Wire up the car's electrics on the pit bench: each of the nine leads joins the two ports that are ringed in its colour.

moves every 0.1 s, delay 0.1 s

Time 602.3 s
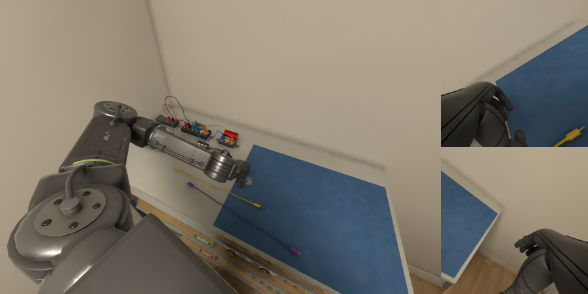C546 R624577226500600500559500581081t513490603i518589604m503590605r489590602l476588586e588563142 L523631327529595486455501411020t513483591i514438592m506463563r491466556l482468550e430568335 E537546

L519527462493500488500
L513533475
L507533487
L502524495
hold
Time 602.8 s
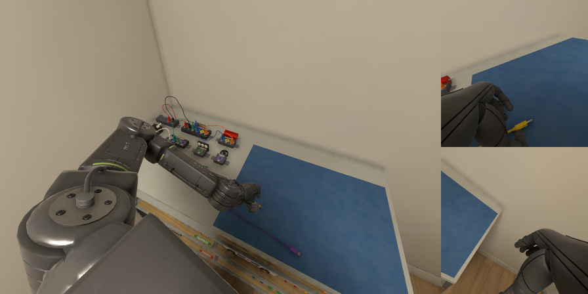C546 R624577226500600500559500581081t513490603i518589604m503590605r489590602l476588586e588564142 L529643316539590480455500411020t513483591i514438592m506463563r491466556l482468550e437579334 E537546

hold
hold
hold
hold
L501506506500498500500t500497500i500503500
L503514512500496500500t501495500i501505500
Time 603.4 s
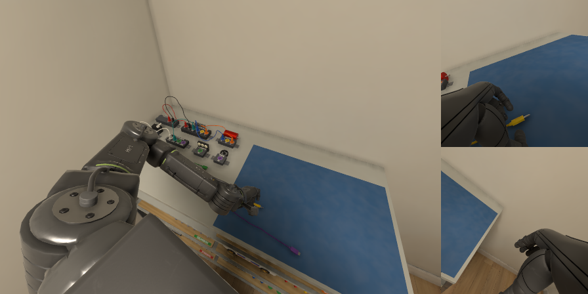C546 R624577226500600500559500581081t513490603i518589604m503590605r489590602l476588586e588564142 L529645317539590481456500410020t513483591i514438592m506463563r491466556l482468550e437580334 E537546

L504520514500495500500e509508499
L503521512500496499500i501503500e509508499
L501518507500497499500t500498500i500502500
L500515503t500500499i500503499m500500499r500500499
Lt500494497i501509496m500500497r500500498l501499498
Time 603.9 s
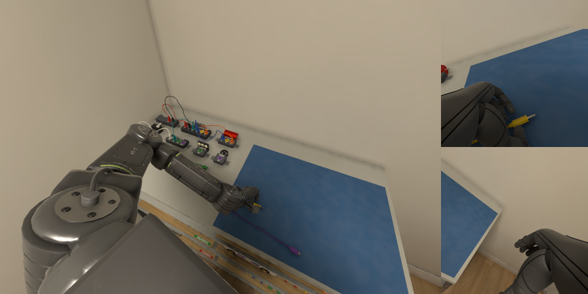C546 R624577226500600500559500581081t513490603i518589604m503590605r489590602l476588586e588563142 L531653321541590482461500408012t514478591i515444591m506463563r491466556l482468550e439583333 E537546

L499504500t500500499i500501500m499500500r500500499l501500500
Lt500500501i499497502m500500501r500500501
Li499495502r500500501l500500501
Lt500501501
hold
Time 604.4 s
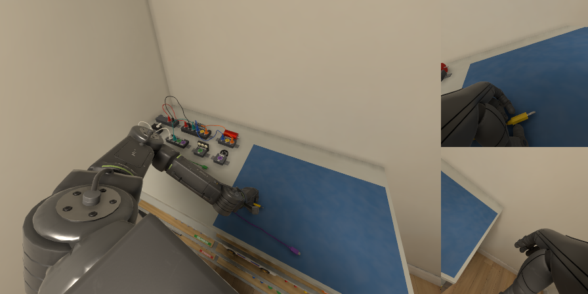C546 R624577226500600500559500581081t513490603i518589604m503590605r489590602l476588586e588563142 L531654321541590483461500408011t514477590i514444591m506463563r491466556l482467550e440584333 E537546

Lt501495500i501505500
hold
Lt500496500
Lt500498500i500505500
Li500505500
Lt500499500i500505500
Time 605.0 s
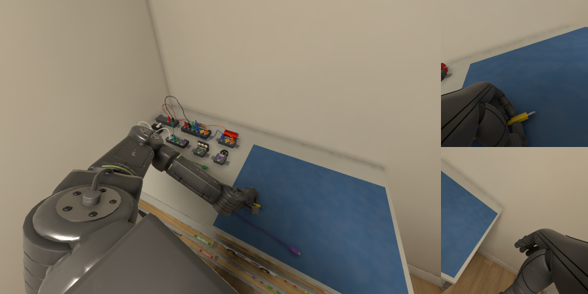C546 R624577226500600500559500581081t513490603i518589604m503590605r489590602l476588586e588563142 L531654321541590483461500408002t515472591i515451592m506463563r491466556l482467550e440584333 E537546

Lt500497500i501505500
Lt500497500i501505500
Lt500500499i500501499
Lt500497497i500503497m500500499r500500499l500500499
Lt501495497i501504496m500500497r500500497l500500498
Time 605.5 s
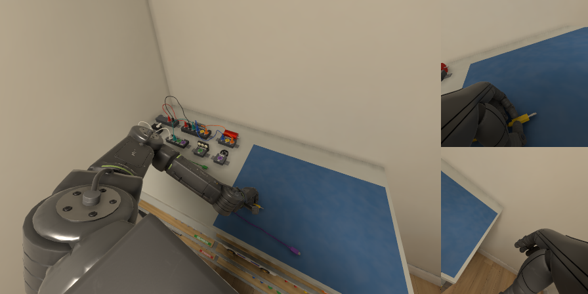C546 R624577226500600500559500581081t513490603i518589604m503590605r489590602l476588586e588563142 L531654321541590483461500408001t515472590i516454592m506463562r491466555l482467549e440584333 E537546

Ll501500498
Li501505498m500500497l501500498
Lm500500497r500500498l501499498
Lt500495498r500500498
hold
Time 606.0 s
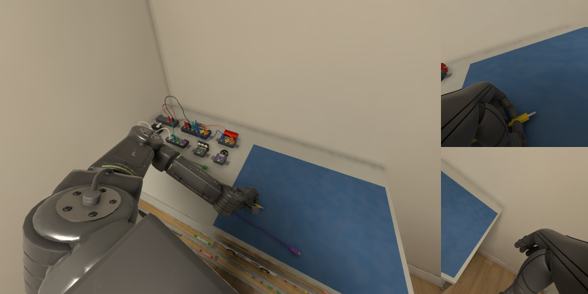C546 R624577226500600500559500581081t513490603i518589604m503590605r489590602l476588586e588563142 L531654321541590483461500408000t515471590i516454592m506463558r492466552l483466546e440584333 E537546

Li501505497m500500497r500500498l500500498
hold
L499497500t501494497i501506496r500500498l500500498
L499485500t501489495i502510494m500500499r500499498l500499499
L500470500t501487493i502512492m500499499l500499499
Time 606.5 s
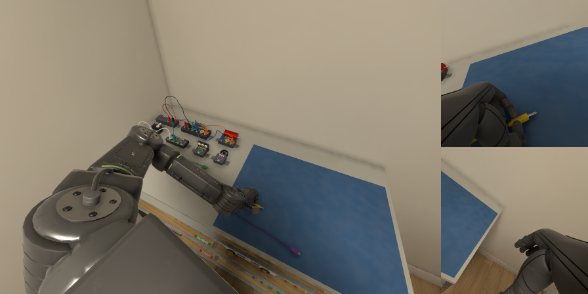C546 R624577226500600500559500581081t513490603i518589604m503590605r489590602l476588586e588563142 L531653321541590483461500408000t515471590i516454592m506463555r492466549l482466544e439583333 E537546

L500455499500500501500m500499498
L501446499501501501500t502487493i503513492r500499499l500499499e496472509
L502439499501501502500t501487493e498469510
L502434499e498466510
L502431498501501502500e500466509
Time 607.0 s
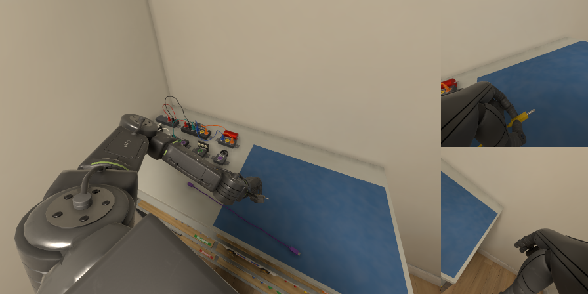C546 R624577226500600500559500581081t513490603i518589604m503590605r489590602l476588586e588564142 L532630321539591483460500408000t515471591i516455592m506462553r492465548l482465543e437573336 E537546

L503430498501502502500e502465508
L503429498501502502500e504463507
L503429498501502502500e505462506
Re500498500 L503429498e506452505
L503430498500502502500e505440502
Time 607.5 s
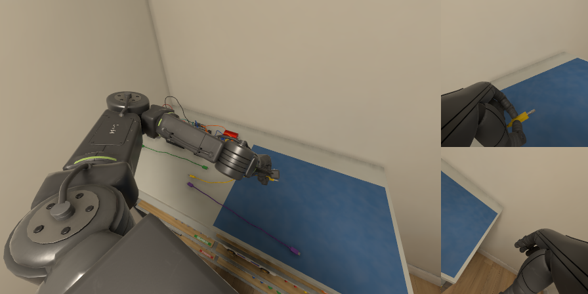C546 R624578226500600500559500581081t513490603i518589604m503590605r489590602l476588586e588564142 L533598321536592484458501409000t515471591i516455592m506462553r492465548l482465543e439557339 E537546

L502432498500501502500e505433497
L502435498501501502500e503434492
L501441499501501502500e499441488
L500447499501502502500e497448485
L499453500e495456484
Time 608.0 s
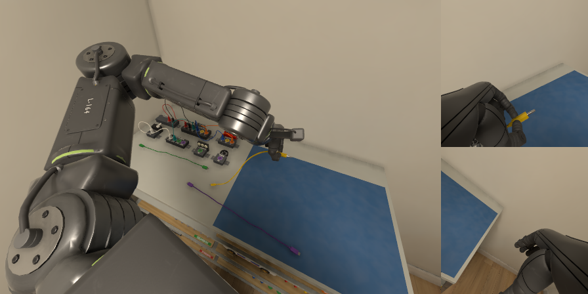C546 R624577226500600500559500581081t513490603i518589604m503590605r489590602l476588586e588563142 L534572320533593484456500410000t515471591i516455592m506462553r492465548l482465543e439530336 E537546

L500457500501501502500e497466487
L503462501501501502500e501472489
L508468502e506475490
L515478504e513479493
L522487506
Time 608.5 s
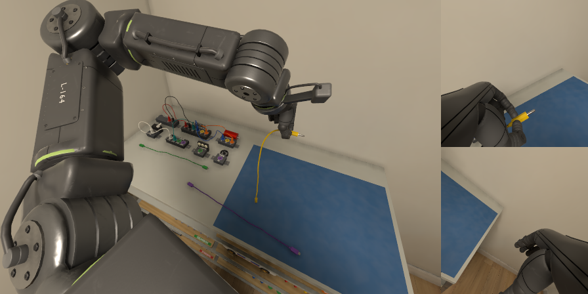C546 R624577226500600500559500581081t513490603i518589604m503590605r489590602l476588586e588563142 L538559321531594485455500410000t515471591i516455592m506462553r492465548l482465543e440517332 E537546

L527494509
L531497510
L532499510
L532500510
L531500510
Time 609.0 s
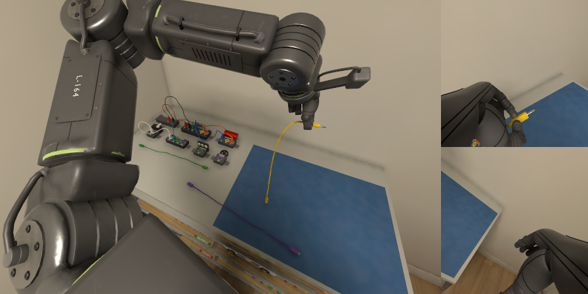C546 R624577226500600500559500581081t513490603i518589604m503590605r489590602l476588586e588563142 L550558325530594484455499411000t515471591i516455592m506462553r492465548l482465543e452515332 E537546

L531500510
L531501509e529498498
L528501509
L519501506
hold
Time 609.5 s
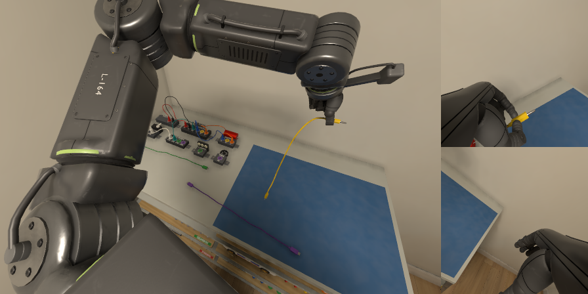C546 R624577225500600500559500581081t513490603i518589604m503590605r489590602l476588586e588563142 L563558329530594484455500411000t515471591i516455592m506462553r492465548l482465543e464515332 E537546

hold
hold
hold
hold
hold
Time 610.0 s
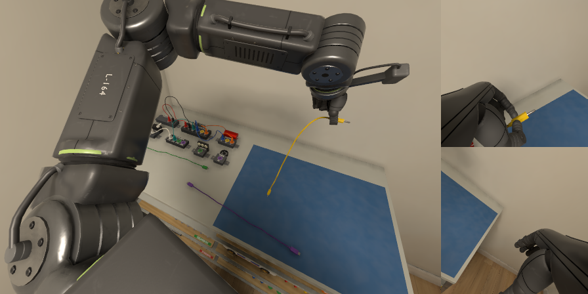C546 R624577226500600500559500581081t513490603i518589604m503590605r489590602l476588586e588563142 L563558329531594485455500410000t515471591i516455592m506462553r492465548l482465543e465515332 E537546

hold
hold
hold
hold
L502509502501502501500
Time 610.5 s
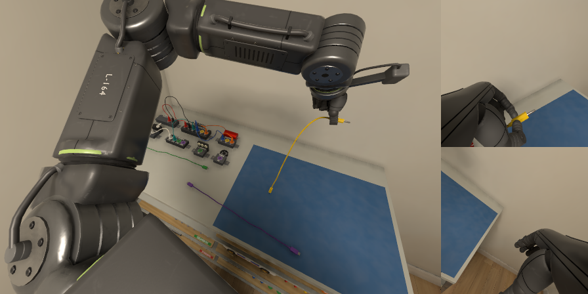C546 R624577226500600500559500581081t513490603i518589604m503590605r489590602l476588586e588563142 L563559329531594485455500411000t515471591i516455592m506462553r492465548l482465543e464515332 E537546

L505519505502503502500t501487493i503513490r500499499
L504530507503505504500
L498537509503506505500
L489540515504506505500e496516508
L481540523504506505500e487516509
